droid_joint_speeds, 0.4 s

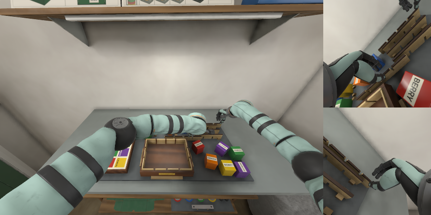R joints 67 48 -44 53 76 -62 30, 711 -341 69, 5 0 -100, 100 5 5, 17, tips 13 24 105, 20 54 105, 5 54 105. L joints 99 6 -89 56 79 -79 108, 594 -123 68, 4 0 -100, -100 -5 -4, 17, tips 13 -24 105, 20 -54 105, 5 -54 105. Torso joints 235. Base. Camera 159 3 539, 83 5 -56, 6 -100 -1

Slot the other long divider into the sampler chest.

[0.00, -0.01, 0.00, 0.01, -0.01, -0.01, 0.02, 0.79, 0.000, 0.000, 0.000, 0.000, 0.000, 0.000, 0.000, 0.000, 0.000, 0.00, 0.01, 0.00, 0.02, 0.00, 0.00, 0.00, 0.80, 0.000, 0.000, 0.000, 0.000, 0.000, 0.000, 0.000, 0.000, 0.000, 0.000, 0.000, 0.000, 0.000]
